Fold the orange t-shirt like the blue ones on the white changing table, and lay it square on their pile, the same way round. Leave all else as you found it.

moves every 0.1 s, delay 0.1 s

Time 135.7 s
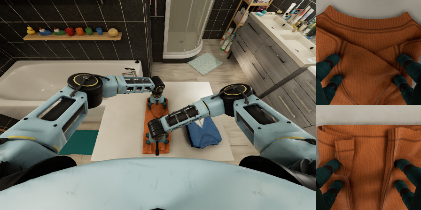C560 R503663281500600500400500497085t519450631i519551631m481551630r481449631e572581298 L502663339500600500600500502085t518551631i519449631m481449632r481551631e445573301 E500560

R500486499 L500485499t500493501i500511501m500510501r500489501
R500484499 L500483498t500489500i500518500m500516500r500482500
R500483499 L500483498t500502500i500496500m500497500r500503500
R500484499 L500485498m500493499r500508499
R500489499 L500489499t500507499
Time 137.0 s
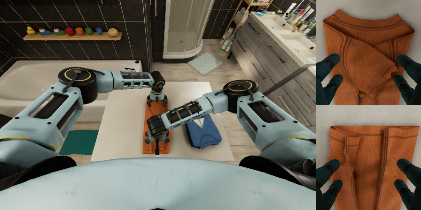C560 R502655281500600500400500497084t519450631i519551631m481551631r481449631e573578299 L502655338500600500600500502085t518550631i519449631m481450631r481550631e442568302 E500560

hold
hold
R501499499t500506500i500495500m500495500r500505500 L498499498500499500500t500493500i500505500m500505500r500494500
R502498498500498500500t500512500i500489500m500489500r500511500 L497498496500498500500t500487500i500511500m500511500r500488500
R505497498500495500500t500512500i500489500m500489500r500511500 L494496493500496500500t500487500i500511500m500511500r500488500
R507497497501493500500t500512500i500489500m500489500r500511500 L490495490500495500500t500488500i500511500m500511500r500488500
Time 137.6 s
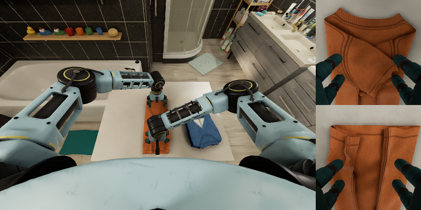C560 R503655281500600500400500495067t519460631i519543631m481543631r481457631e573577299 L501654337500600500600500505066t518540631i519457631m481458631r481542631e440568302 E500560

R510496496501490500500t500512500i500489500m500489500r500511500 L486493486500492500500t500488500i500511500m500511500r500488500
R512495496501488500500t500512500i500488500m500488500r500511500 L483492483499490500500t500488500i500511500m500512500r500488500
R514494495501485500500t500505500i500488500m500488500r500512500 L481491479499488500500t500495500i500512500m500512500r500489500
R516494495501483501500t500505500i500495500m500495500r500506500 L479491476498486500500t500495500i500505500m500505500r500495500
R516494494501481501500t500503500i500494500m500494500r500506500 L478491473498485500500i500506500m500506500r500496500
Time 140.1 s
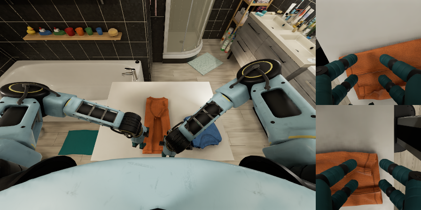C560 R516653268491600500491500400032t519476631i519524631m481524631r481475631e577561303 L484650278508600498519500598032t518524631i519476631m481475631r481524631e407572290 E500560

R497505499500494500500 L509510478500488500500
R497505499500496500500 L509510481500489500500
R497504499500496500500 L508509484500491500500e511513501
R497503499 L507507487500493500500
R498503499501498500500 L506506489500494500500
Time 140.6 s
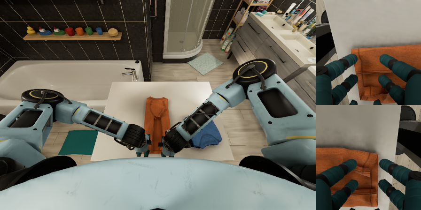C560 R514655268491600500499500400032t519476631i519524631m481524631r481475631e575562304 L487654270508600499504500600032t518524631i519476631m481475631r481524631e412579290 E500560

L504504492500495500500
R499501499500499500500 L503503495
hold
R500500499
L500500499
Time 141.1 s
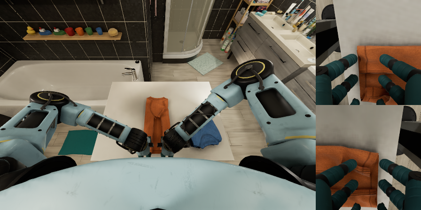C560 R514655268491600500500500400032t519476631i519524631m481524631r481475631e574562304 L489655268509600500499500600032t518524631i519476631m481475631r481524631e413581290 E500560

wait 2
R500502499 L500502499
R500505499 L500504499500500501500
R500508499500499499500 L500507498
R500510499 L500510498
R500512499501500499500 L500512498500500501500
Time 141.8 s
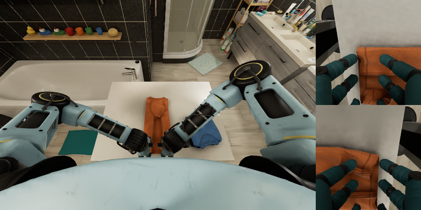C560 R514658268492600499501500400032t519476631i519524631m481524631r481475631e573564303 L488658268508600500499500600032t518524631i519476631m481475631r481524631e414582290 E500560

R500512498501500499500 L500512499
R500510498 L501509499501500501500
R500507499500500499500 L501507499501499501500
hold
R500502499 L500502499
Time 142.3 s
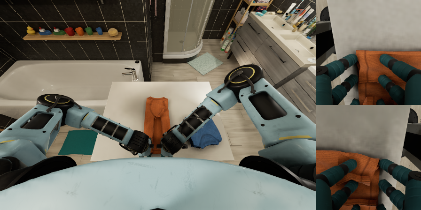C560 R514662268494600500501500400032t519476631i519524631m481524631r481475631e571567303 L489662268506600500499500600032t518524631i519476631m481475631r481524631e415584289 E500560

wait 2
Lt500501499
hold
L500501499
R500501499
R500502499 L500501499
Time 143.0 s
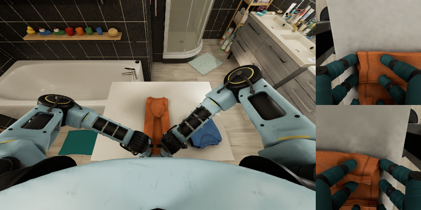C560 R513662268494600500501500400032t519475631i519524631m481524631r481475631e571567303 L489662268506600500499500600033t518525631i519476631m481475631r481524631e415584289 E500560

R500503499 L500501499t500499501
R500503499
L500501499
L500502499
hold
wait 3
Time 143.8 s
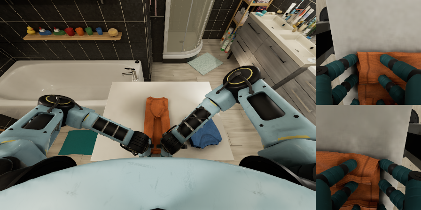C560 R513663268494600501501501400032t519476631i519524631m481524631r481475631e571567303 L488663268506600501499500600032t518525631i519476631m481475631r481524631e415585289 E500560

Rt500505500i500495500m500495500r500505500 Lt500494500i500505500m500506500r500495500
hold
Ri500495500m500495500r500505500 Li500505500r500495500
Rt500505500i500495500m500495500r500506500 Lt500494500i500505500m500506500r500495500
Ri500495500m500495500r500506500 Lt500494500i500505500m500506500r500495500
Rt500504500i500495500m500495500 Li500505500m500506500r500495500
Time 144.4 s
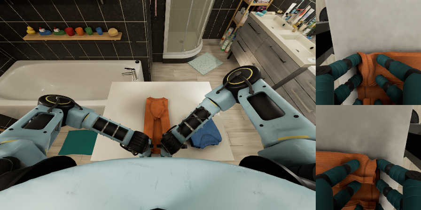C560 R513663268494600501501501400020t519481631i519518631m481518631r481483631e571567303 L488663268506600501499499600019t518517631i519482631m481483631r481518631e416585289 E500560

Rt500504501i500495500m500495500r500506500 Lt500494500i500505500m500506500r500495500
Rt500504501i500495500m500495500r500506500 L501502499t500494500i500505500m500506500r500495500
Rt500504500i500494500m500495500r500506500 Li500505500m500506500r500495500
Rt500505500i500494500m500495500r500506500 Lt500494500i500506500m500506500r500495500
R501502498t500505500i500494500m500494500r500506500 L500501498t500495500i500506500m500506500r500495500
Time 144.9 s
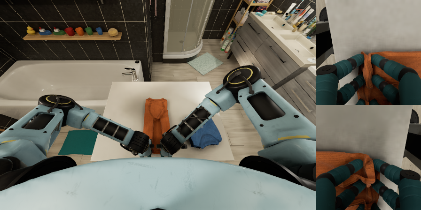C560 R513663268494600501501501400009t519486631i519511632m481512632r481489632e571567303 L489663268506600501499500600006t518510631i519488632m481490632r481512631e416585289 E500560

Rt500499500i500494499m500494499r500506499 Lt500500499i500506499m500507499r500494499
Rt500499500i500494499m500493499r500507499 Li500508499m500508499r500494500
Ri500494500m500492499r500508499 Lt500501499m500508498r500493499
R501502499500500500500i500494500m500497499r500503499 L500502499i500508499m500504498r500498499
Ri500494499m500497498 Lt500495498i500510495m500512494r500489495
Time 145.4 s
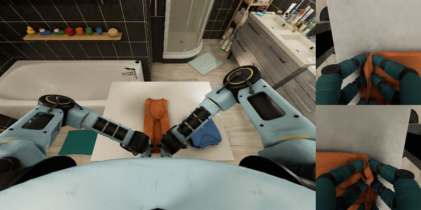C560 R513663268494600500501501400003t518486631i519506632m481510633r481492633e571567303 L489662268506600500499500600004t518512631i519492633m481492633r481511633e416585289 E500560

Rt500511496i500483491m500479490r500520490 Lt500484492i500526484m500528483r500472484
Rt500521489i500469478m500464477r500535477 Lt500474485i500538470m500540469r500459471
R500502500t500529483i500461465m500455464r500543464 Lt500471482i500541465m500543463r500456465
Li500540466
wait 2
R501503499
hold
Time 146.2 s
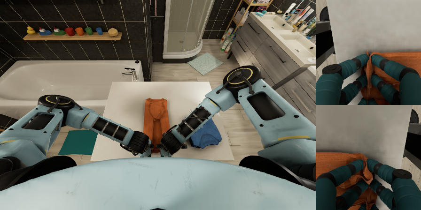C560 R513663268494600501501501400000t518487630i519503631m481509633r481494631e571567303 L489663268506600500499500600001t518511630i519494631m481494632r481510632e416585289 E500560

R501502499
hold
hold
Rr500541465 L500502500
hold
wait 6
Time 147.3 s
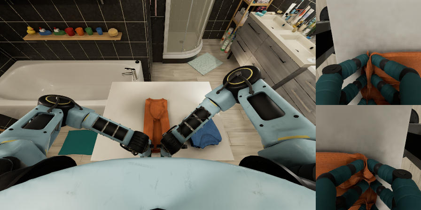C560 R513663268494600501501501400000t518487630i519503631m481509633r481494631e571567303 L489663268506600500499500600001t518511630i519494631m481494632r481510632e416585289 E500560

hold
hold
hold
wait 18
Rt500527484
hold
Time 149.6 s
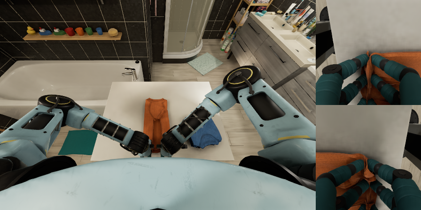C560 R514663268494600501501501400000t518488630i519504631m481509633r481494631e571567303 L489663268506600500499500600001t518511630i519494631m481494632r481510632e416585289 E500560

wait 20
R500501500 L500501500
R500500500 L500500500
R500498500 L500498501
R500496501499500500500 L500495501499501500500
R501492502 L500492502
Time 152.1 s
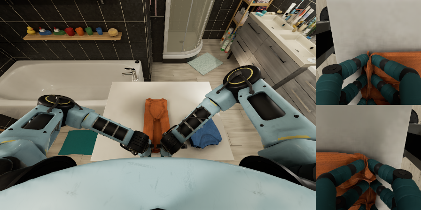C560 R513662268494600500501500400000t519488630i519504631m481509633r481495631e571567303 L489662268506600500499500600001t518511630i519494631m481494632r481510632e415584289 E500560

R501490502499500500500 L500490502
R500487503499500500500 L501487503499500500500
R500485504498500501500 L501485504
R500483506 L500483506499500500500
R500481508498500501500 L500481508498500500500
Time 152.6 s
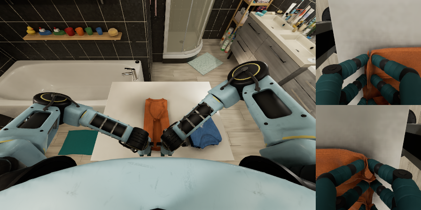C560 R514657270493600498501498400000t519488630i519504631m481509633r481495631e574562304 L489657270506600498499502600001t518511630i519494631m481494632r481510632e414581290 E500560

R500479510498500500500 L500479510
R500477511498500500500 L500477511498500500500
R500477513498500500500 L500477513498500500500
R500477515 L500477515498500499500e494482504
R500478517498500501500 L501477517498500499500
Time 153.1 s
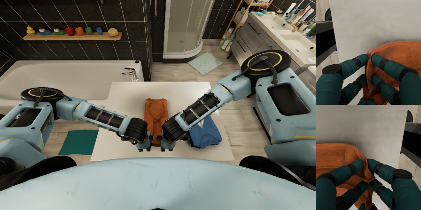C560 R513647275493600495501495400000t519488630i519504631m481509633r481495631e578553303 L488647275507600495499505600001t518511630i519494631m481494632r481510632e411575291 E500560

R500478518498500501500 L501478518498500499500
R500479519498500501500 L500479520
R500480520498500500500 L500480521498500500500
R500482522498500500500 L500481521498500500500
R500483523498500500500 L500483522498500499500
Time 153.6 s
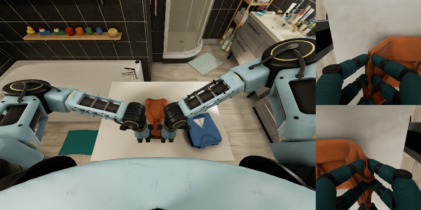C560 R513638284492599492501492400000t519488630i519504631m481509633r481495631e584546302 L488637284508599492499508600001t518511630i519494631m481494632r481510632e409568292 E500560

R500484524498500500500 L500484524498500499500
R500485524498500500500e506493497 L500486525
R500487525498500501500e506493497 L500487525498500500500
R500488525 L500488526
R500490526498500500500 L500490526498500500500
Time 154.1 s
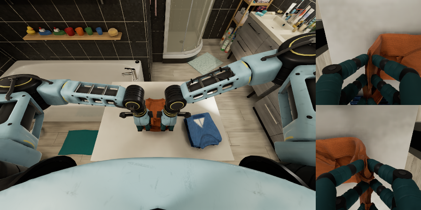C560 R513631295491599489501489401000t519488630i519504631m481509633r481495631e587543300 L488631295508599489499511599001t518511630i519494631m481494632r481510632e408564293 E500560

R500492526 L500491527
R500494527498500500500 L499494527499500500500
R500496527 L499495527499500500500
R500497527499500500500 L500497527498500500500
R500499527499500500500 L500499527
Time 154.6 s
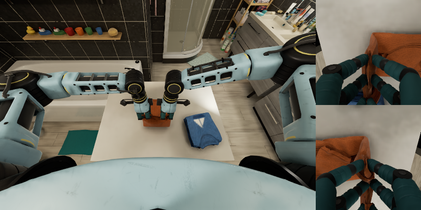C560 R513628307491599485501485401000t519488630i519504631m481509633r481495631e587544300 L488628307508599486499514599001t518511630i519494631m481494632r481510632e411563294 E500560

R500500527498500500500e493503503 L500500527499500500500
R500502527498500500500 L500502527499500500500
R500503526 L500503527498500500500
R500506526499500500500 L499506527
R500507525499500500500 L499507526499500500500
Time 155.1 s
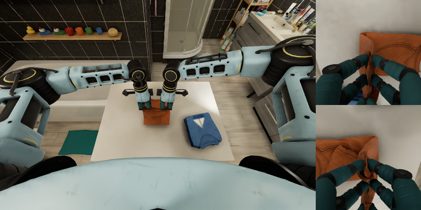C560 R513629319491598482501482402000t519488630i519504631m481509633r481495631e583547302 L488629319508598482500518598001t518511630i519494631m481494632r481510632e415564297 E500560

R500509525498500500500 L499509525499500500500
R500511524 L500510524499500500500
R500512523499500500500 L500512523499500500500
R500514521499500500500 L500513522499499500500
R500515521499500500500e482512503 L500515521499499500500
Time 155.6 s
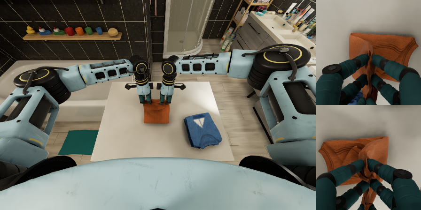C560 R513634331492597479502479402000t519488629i519504631m481509633r481495631e577553303 L488633331508598480500521598001t518511630i519494631m481494632r481510632e422566299 E500560

R500516520499500500500 L500516520499500500500
R500517519499500500500 L499517519499500500500
R500518517499501500500 L499519518499500500500
R501520516499500500500 L500520517499500500500
R500521515499500500500 L500520515
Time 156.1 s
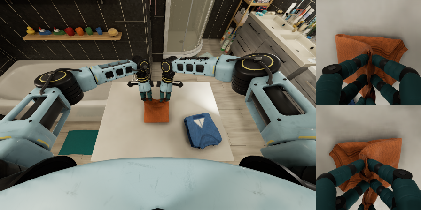C560 R513642339492597476501476403000t519488629i519504631m481509633r481495631e568560304 L487642340508597476499524597001t518511630i519494631m481493632r481510632e431570300 E500560

R500521513499500500500 L500520513499500500500
R500520511 L500520511
R500519509500500500500 L500519509499500500500
R500517507500500500500 L500517507
R500516505499500500500 L500515505
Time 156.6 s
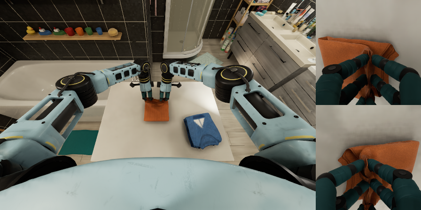C560 R513651345491596473502473404000t519489629i519504631m481509633r481495631e558569302 L487651346509596473500527596000t518511630i519494631m481493632r481510632e441574300 E500560

R500514503 L500513504500500500500
R500511502 L500512503
R501509501500500499500 L500509502
R501507500 L500507500
R500504499 L500504499
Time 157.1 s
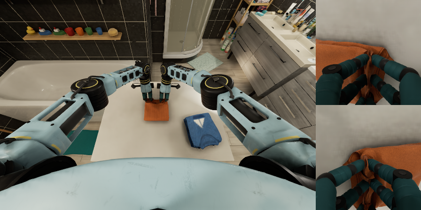C560 R512657348491596472501472404000t519489629i519504631m481509633r481495631e548575299 L487657348509596473500527596000t518511630i519494631m481493632r481510632e448577299 E500560

R500502498 L499503499500500500500
hold
R501500497
hold
hold
